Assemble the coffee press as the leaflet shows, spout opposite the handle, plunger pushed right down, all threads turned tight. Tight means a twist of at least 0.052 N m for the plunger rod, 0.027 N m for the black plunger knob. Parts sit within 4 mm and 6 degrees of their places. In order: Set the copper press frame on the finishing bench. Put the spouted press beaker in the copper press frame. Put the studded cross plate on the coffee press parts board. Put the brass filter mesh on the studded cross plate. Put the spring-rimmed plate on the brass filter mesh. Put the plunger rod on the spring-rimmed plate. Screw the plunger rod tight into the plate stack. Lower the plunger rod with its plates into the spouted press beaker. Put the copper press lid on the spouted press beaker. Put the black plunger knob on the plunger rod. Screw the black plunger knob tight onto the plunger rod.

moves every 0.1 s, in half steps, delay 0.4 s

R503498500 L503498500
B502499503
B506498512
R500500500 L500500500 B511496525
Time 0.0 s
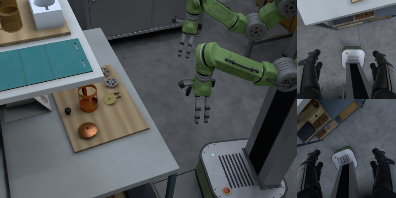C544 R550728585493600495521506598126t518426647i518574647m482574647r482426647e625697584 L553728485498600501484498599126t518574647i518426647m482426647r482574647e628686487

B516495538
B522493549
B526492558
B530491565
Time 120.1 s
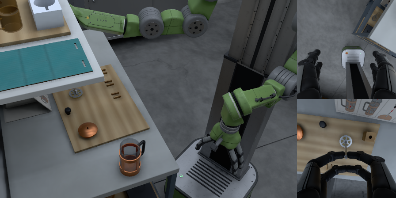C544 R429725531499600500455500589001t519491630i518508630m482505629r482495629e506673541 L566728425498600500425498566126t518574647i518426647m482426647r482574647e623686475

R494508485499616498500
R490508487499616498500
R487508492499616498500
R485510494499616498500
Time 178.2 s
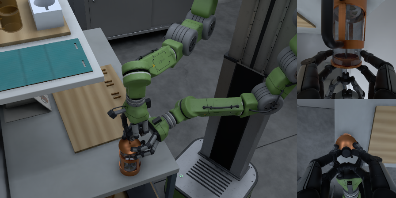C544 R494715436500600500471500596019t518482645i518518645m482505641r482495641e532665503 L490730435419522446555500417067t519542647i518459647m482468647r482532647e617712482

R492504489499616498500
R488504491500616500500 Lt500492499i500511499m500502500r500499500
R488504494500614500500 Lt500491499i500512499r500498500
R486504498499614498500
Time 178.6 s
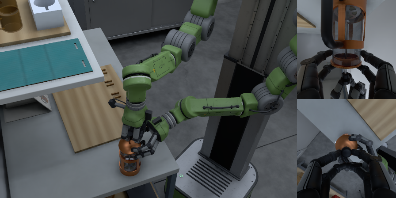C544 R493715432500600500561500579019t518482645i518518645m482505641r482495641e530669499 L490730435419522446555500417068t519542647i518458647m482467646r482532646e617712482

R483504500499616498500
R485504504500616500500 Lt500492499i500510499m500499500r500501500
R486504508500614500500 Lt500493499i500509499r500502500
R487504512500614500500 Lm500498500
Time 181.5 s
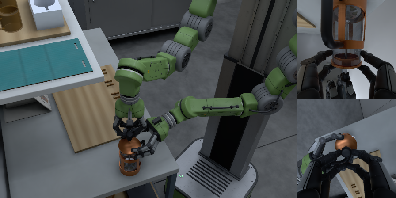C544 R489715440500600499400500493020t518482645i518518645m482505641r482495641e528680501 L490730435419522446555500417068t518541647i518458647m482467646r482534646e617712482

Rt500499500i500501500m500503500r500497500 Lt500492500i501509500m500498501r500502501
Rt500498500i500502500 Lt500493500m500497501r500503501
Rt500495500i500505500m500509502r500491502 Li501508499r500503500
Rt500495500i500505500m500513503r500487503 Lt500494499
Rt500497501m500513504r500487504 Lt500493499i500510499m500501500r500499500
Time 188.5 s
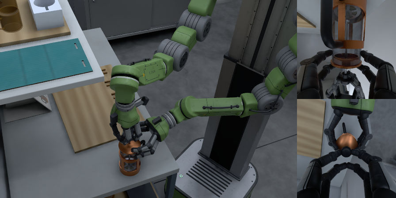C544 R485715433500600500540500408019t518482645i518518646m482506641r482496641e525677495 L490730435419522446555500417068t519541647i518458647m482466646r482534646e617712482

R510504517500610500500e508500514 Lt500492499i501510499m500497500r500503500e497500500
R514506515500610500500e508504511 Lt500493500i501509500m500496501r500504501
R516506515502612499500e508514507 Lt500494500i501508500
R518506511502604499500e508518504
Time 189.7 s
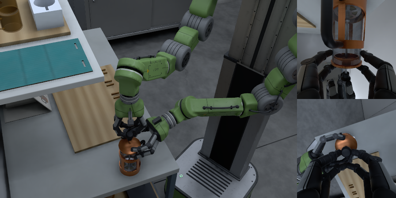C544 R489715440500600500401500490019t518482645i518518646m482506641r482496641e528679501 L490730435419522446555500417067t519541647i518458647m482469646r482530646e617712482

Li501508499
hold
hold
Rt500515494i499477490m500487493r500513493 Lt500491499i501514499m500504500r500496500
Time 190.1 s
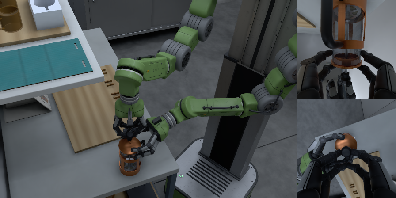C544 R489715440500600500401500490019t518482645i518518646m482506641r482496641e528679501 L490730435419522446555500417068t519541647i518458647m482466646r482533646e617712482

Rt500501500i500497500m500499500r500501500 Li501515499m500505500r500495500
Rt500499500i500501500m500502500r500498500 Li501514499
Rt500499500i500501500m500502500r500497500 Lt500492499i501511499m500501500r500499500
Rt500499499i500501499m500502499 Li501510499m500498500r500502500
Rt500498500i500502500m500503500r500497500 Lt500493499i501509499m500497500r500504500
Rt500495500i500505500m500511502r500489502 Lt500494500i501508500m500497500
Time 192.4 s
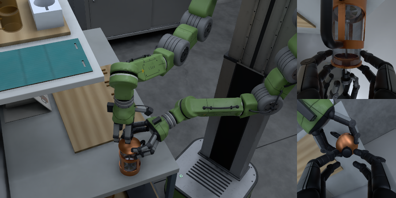C544 R485715435500600500511500401034t518475647i518525646m482524647r482475646e526669497 L490730435419522446555500417067t519541647i518458647m482469646r482531646e617712482

R518500494500388500500 Li501508500m500497501r500503501
R518498497500388500500 Li501509499m500499500r500501500
R518496501498388501500 Lt500493500i501511500m500502500r500499500
R521498504500386500500 Lt500492499i501512499m500503499r500497499
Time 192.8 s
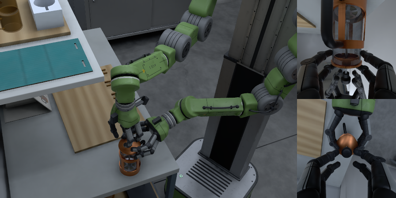C544 R487715431500600500587500450034t518475647i518525646m482524647r482475646e527665496 L490730435419522446555500417068t519541647i518458647m482467646r482532646e617712482

R519498508500386500500 Li501512499
R516498511500386500500e509502508 Li501511499m500501500r500499500
R514500515500388500500e508508511 Lt500493499i501510499m500499500r500501500
R512500516501388502500e508508511 Lt500494500i501509500r500502501
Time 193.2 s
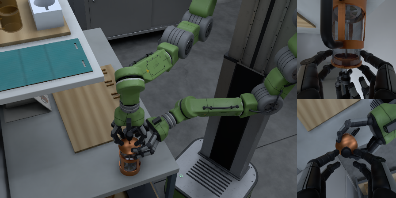C544 R490715431500600500598500521034t518475647i518525646m482524647r482475646e529662498 L490730435419522446555500417067t519541647i518458647m482467646r482533646e617712482

R508496517500388500500e507502512 Li501508500m500498501r500502501
R504500519500386500500e504504512 Li501508500
R500500520500386500500e502498513 Li501510499m500501500r500499499
R497498520500386500500e500502510 Lt500493499i501512498r500498499
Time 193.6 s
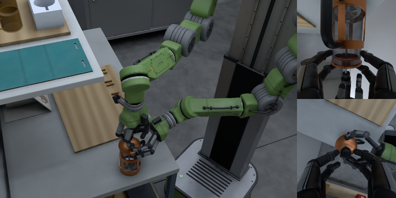C544 R493715433500600500549500587034t518475647i518525646m482524647r482475646e531662500 L490730435419522446555500417067t519541647i518458647m482468646r482532646e617712482

R496498515500398500500 Li501512498m500502499
R496500511501420502500e497504502 Li501511499m500501500
R495498506501446502500e496504498 Li501510499
R498498504500476500500e496502498 Li501509499m500499500r500501500
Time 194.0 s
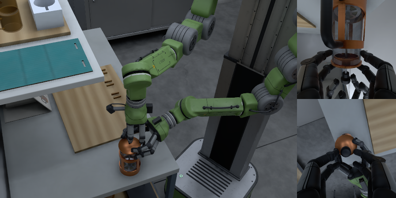C544 R493715437500600500468500595034t518475647i518525646m482524647r482475646e532663504 L490730435419522446555500417068t519541647i518458647m482467646r482532646e617712482

R501498502500494500500 Li501509499
Lt500494500i501509500
Li501509500
Li501510499
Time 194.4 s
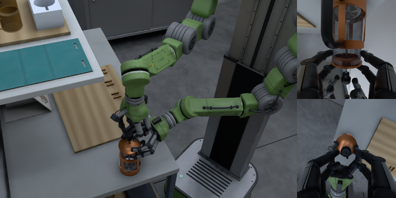C544 R492715439500600500425500566034t518475647i518525646m482524647r482475646e532663504 L490730435419522446555500417067t519541647i518458647m482468646r482532646e617712482

Rt501502500i500499500m500498500r500502500 Lt500492499i501512499m500502500r500498500
Rt501508500i500493500m500492500r500507500 Lt500491499i501512499
Rt500508500i500492500r500507500 Li501512499m500502500
Rt500507498i500490498m500490497r500510497 Lt500493499i502511499
Rt500514493i500479491m500480490r500521491 Li502509499m500499500r500502500
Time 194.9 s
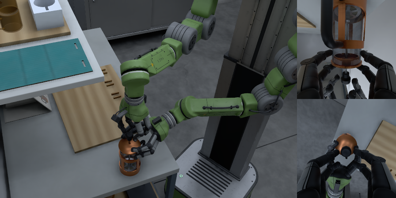C544 R492715439500600500424500566032t518477647i518525646m482523647r482476646e532663504 L490730435419522446555500417067t519541647i518458647m482468646r482532646e617712482

Rt500524487i500467482m500469482r500531483 Lt500494499i501508499m500498500r500503500
Rt500525487i500465480m500473484r500527484 Li501508500m500497501r500503501
R501500502t500527487i500463480r500523487 Li501508500
R503504500500502500500m500478488 Lt500493500i501510500m500501500r500499500
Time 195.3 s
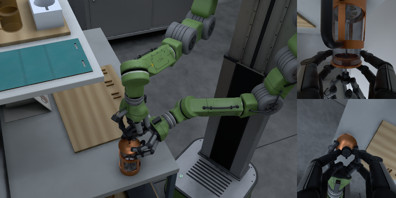C544 R492715439500600500424500566021t518482646i518519646m482506641r482494641e532663504 L490730435419522446555500417067t519541647i518458647m482468646r482532646e617712482

R504504499500522500500 Li501512499m500503499r500497499
R508504497500546500500m500477487 Lt500492499i501512499m500504499
R510504493500576500500 Li501512499m500502500
R509504488500600500500 Lt500493499i501511499
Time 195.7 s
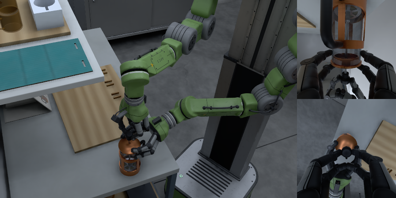C544 R492715438500600500425500566020t518483645i518519645m482505640r482495641e532663504 L490730435419522446555500417068t519541647i518457647m482466647r482534646e617712482

R506506485500612500500 Li501510499m500499500r500501500
R504506485500614500500 Lt500494500i501509499m500498500r500502501
R500506487499614498500 Lt500495500i501508499m500497500r500503501
R496506488499616498500 Li501508500
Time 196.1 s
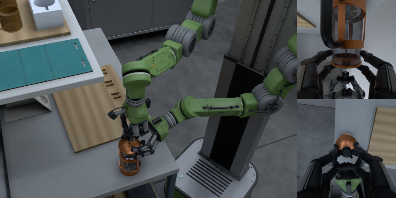C544 R494715436499600500477500597020t518483645i518519645m482504641r482495642e532666502 L490730435419522446555500417067t519541647i518458647m482468646r482531646e617712482

R493506488499616498500 Lt500494499i501510499m500501500r500499500
R490506490499614498500 Lt500492499i501513499m500504500r500497499
R488508494500614497500 Lt500491499i501515498m500505499r500495499
R485508496502616499500 Li501513499m500503500r500497500
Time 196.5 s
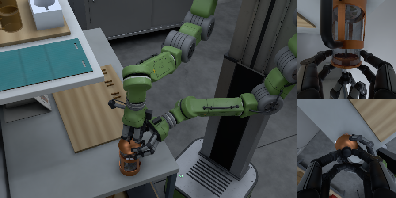C544 R493715433499600500558501582020t518483645i518519645m482504641r482495642e530670499 L490730435419522446555500417068t519541647i518457647m482466646r482534646e617712482

R486508501500616500500 Lt500493499i501511499m500499500r500501500
R485508504500616500500 Lt500494499i501510499m500498500r500503500
R486508508500614500500 Li501509499m500497500r500503500
R487508512500614500500 Lt500495500i501508500r500503501
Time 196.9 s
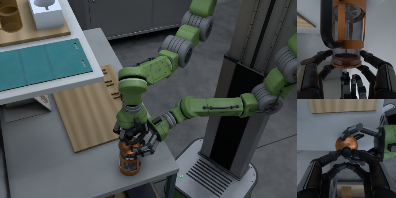C544 R490716430500600500599500511020t518483645i518519645m482504641r482495642e528672495 L490730435419522446555500417067t519541647i518458647m482469646r482530646e617712482

R489508516498616501500 Lt500494500i501509499m500499500r500501500
R492508516498616501500 Lt500493500i501511499m500502500r500498500
R496510518500614500500 Lt500491499i501514498m500504499r500496499
R498510521500614500500e500508513 Li501513499m500504500r500496500e497502500
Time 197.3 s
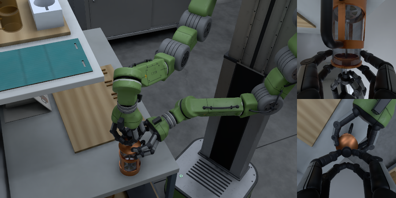C544 R486716432500600500575500433020t518483645i518519645m482504641r482495642e525675494 L490730435419522446555500417068t519541647i518458647m482466646r482534646e617712482

R501510522500616500500e505504516 Li501512499m500502500r500498500
R506510521500616500500e506502518 Lt500492499i501510499m500499500r500501500e500500500
R510510520500616500500e508504517 Lt500493499i501509499m500498500r500502500
R512512519502614499500e509504516 Lt500494500i501508500m500497501r500503501e499498498
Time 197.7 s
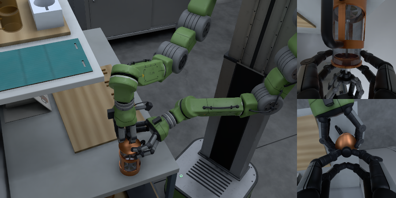C544 R485716435500600500510500401020t518483645i518519645m482504641r482495642e525678496 L490730435419522446555500417067t519541647i518458647m482469646r482531646e617712482

R514512515502604499500e508510511 Lt500495500i501508500m500497501r500503501
R513512510503592500500e508516507 Li501508500
R513512508503578500500 Lt500493499i501510499m500501499r500499499
R512512506503564500500 Lt500491499i501513499m500504499r500497499
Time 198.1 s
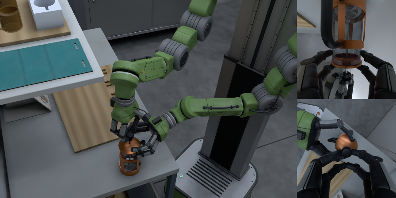C544 R486716438500600499433500426020t518483645i518519645m482504641r482495642e526677500 L490730435419522446555500417068t519541647i518458647m482468646r482532646e617712482

R509512506503550500500 Li501513499m500504499r500496499
R506512505502536499500t501526488i499463480 Li501512499
R504512505502520499500 Lt500493499i501511499m500499500r500501500
R502512503503508500500 Li501509499
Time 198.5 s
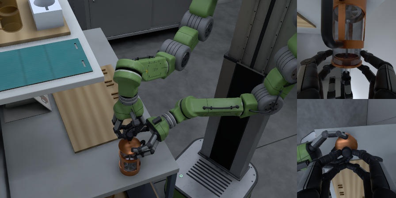C544 R488716439500600499403500475020t518483645i518519645m482504641r482495642e527680500 L490730435419522446555500417067t519541647i518458647m482468646r482532646e617713482

Lt500494500i501508500m500497501r500503501
Li501508500r500503501
Rt500521491i499469485m500482489r500519489 Lt500496499i501506499r500502500
R501510504t500508497i500487496m500493496r500508496 Lt500498500i500503500m500501500r500499500
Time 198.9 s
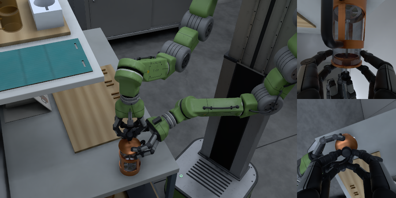C544 R489716439500600499400500491020t518483645i518519645m482504641r482495642e528681501 L490730435419522446555500417067t519541647i518458647m482469646r482531646e617713482

R501506504t500499500i500500501m500500501r500500501 Lt500501500i500500499m500501499r500499499
R502504503t500499500i500501500m500501500r500499500 Lt500501500i500499500m500500499
R502502503t500499500i500502500m500501500r500499500 Lt500502500i500498500m500498500r500502500
R501496502t500499499i500502499m500501499r500498499 Lt500502500i500498500m500497500r500503500
R502488503t500496500i500505500m500506501r500494501 Lt500505500i500495500m500493500r500507500
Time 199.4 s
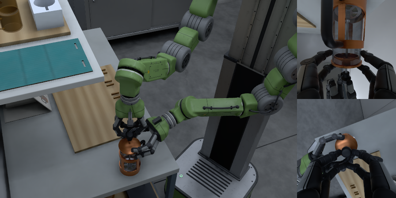C544 R489716440500600499400500491022t518481646i518519645m482506642r482494642e528681501 L490730435419522446555500417069t519542647i518457647m482467646r482533646e617713482

R502472503t500488501i500511501m500518503r500482503 L504498502t500510500i500490500m500484501r500516501
R504456502t500484501i500516501m500525504r500476504 Lt500514500i500486500m500480501r500520501
R505450504496490505500t500482501i500519501m500527503r500474503 Lt500515500i500483500m500479500r500521500
R508452504494478509500i500513500m500520502r500481501 Li500488500m500485500r500515500
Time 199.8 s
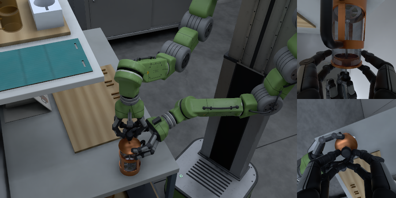C544 R489715440500600500400500492028t518478645i518522645m482508642r482490642e528680501 L490730435419522446555500417075t519545647i518454647m482464646r482536646e617713482

R511460504491470512500t500495500i500506500 L509498506i500495499
R511470504490466513500t500499500r500495500 L517494512i500501500
R509476506491466514500m500502500 L532490523t500500499i500502500
R509476506491466514500 L547486532
